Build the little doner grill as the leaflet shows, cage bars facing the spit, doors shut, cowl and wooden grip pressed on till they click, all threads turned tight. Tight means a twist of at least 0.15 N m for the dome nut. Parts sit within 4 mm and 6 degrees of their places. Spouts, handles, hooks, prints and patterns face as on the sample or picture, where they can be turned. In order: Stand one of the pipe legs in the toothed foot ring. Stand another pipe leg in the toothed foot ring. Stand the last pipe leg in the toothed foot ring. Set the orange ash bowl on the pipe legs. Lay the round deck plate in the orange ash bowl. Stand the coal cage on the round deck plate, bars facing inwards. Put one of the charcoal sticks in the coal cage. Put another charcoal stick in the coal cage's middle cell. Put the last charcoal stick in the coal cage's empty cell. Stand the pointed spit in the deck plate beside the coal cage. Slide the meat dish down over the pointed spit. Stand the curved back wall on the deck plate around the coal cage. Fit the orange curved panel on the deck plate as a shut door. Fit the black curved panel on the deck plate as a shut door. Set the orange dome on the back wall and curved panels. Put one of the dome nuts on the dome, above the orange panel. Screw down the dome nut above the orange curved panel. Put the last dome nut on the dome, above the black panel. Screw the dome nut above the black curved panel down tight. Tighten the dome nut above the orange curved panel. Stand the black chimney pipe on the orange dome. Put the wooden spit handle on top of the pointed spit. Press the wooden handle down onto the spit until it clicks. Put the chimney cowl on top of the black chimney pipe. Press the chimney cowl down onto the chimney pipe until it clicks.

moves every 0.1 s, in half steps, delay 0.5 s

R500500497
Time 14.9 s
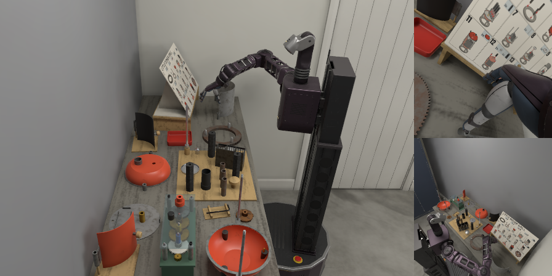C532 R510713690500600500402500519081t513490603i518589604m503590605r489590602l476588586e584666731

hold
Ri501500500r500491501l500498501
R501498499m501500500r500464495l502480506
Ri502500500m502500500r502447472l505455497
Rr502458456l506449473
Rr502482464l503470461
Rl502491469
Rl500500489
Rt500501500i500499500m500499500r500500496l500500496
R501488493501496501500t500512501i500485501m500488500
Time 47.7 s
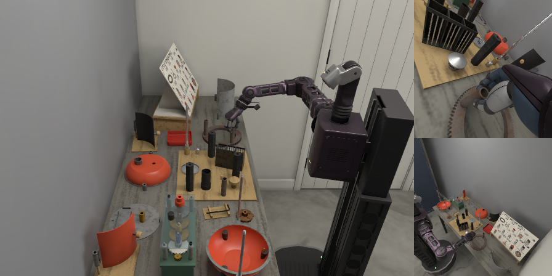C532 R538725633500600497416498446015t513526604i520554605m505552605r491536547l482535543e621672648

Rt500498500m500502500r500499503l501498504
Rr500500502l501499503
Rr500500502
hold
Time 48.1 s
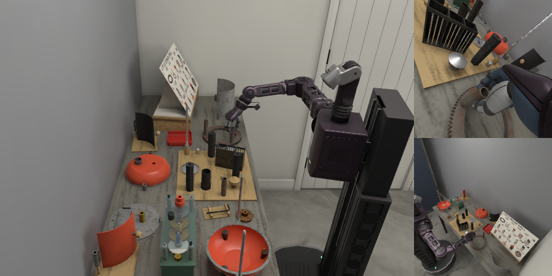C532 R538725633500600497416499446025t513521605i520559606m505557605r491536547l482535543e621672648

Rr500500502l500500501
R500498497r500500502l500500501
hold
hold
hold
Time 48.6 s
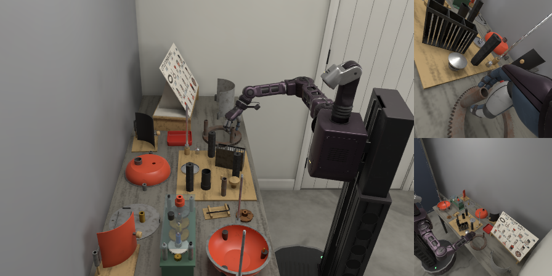C532 R538725633500600497416499446037t513515605i520564606m505564605r492533553l482533549e621672648

R501488499
R501478499
R500464497
R499454496
R496446487
R489446475499498499500
R476458448496498496500
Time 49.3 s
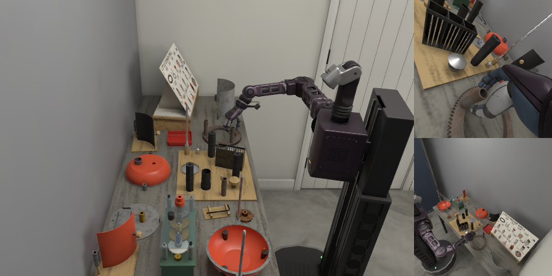C532 R538723633500600497416498446037t513515605i520564606m505564605r492533555l482533550e621672648

R466472424493498496500
R463484404493498496500
R464490397494498497500e445490490
R469496393496498496500e442490487
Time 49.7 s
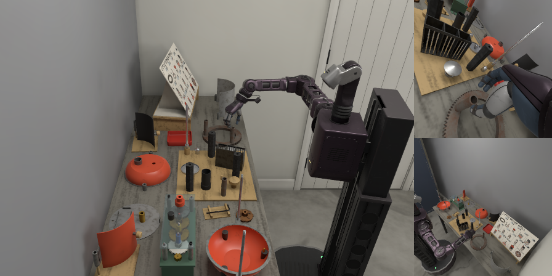C532 R537714632500600497416498446037t513515605i520564606m505564605r492533555l482533550e621670648

R471498390e443490486
R477502390e443492483
R481500391497500500500e443488480
R484502388e439492476
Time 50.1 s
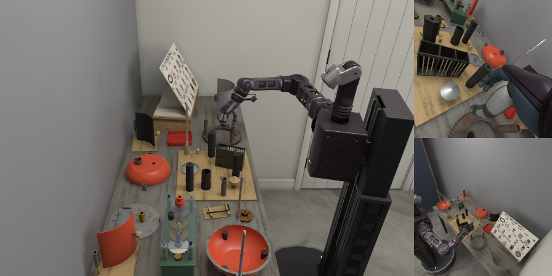C532 R531709616503600493417499445037t513515605i520564606m505564605r492533555l482533550e613669647

R487504388500500500500e433494470
R488506387e431494465
R491506387501502501500e431488459
R495508388503502503500e428492451
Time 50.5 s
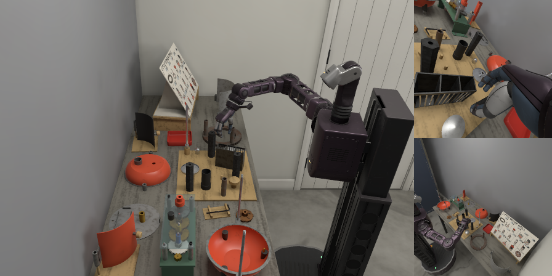C532 R525709594505599491417499444037t513515605i520564606m505564605r492533555l482533550e601667644

R498506388503502503500e428492445
R501510388504502504500
R505514390506502503500
R507516397507502504500
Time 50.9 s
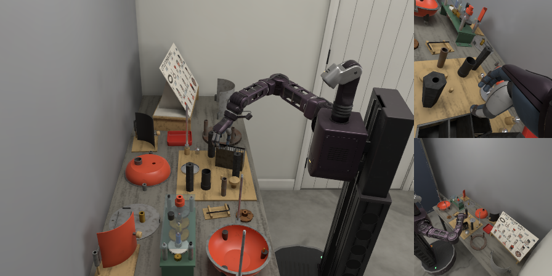C532 R522710572506599491417500444037t513515605i520564606m505564605r492533555l482533550e588665638

R508516409507504504500
R508516432507504504500
R507514459506502503500
R504510482503500503500
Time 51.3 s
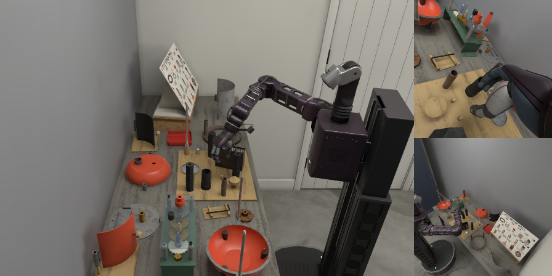C532 R522712550503600494416500445037t513515605i520564606m505564605r492533555l482533550e573663627

hold
hold
hold
hold
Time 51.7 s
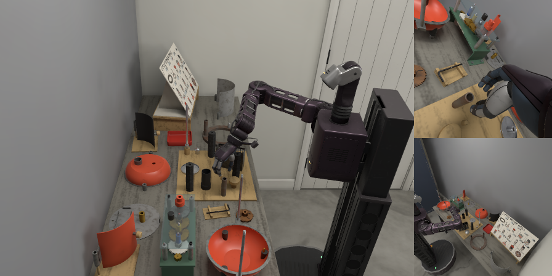C532 R523715534501600499415501447037t513515605i520564606m505564605r492533555l482533550e561664613

hold
R501500499
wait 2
R501512499
R500526500500502500500
R501536501
R503538500e499516499
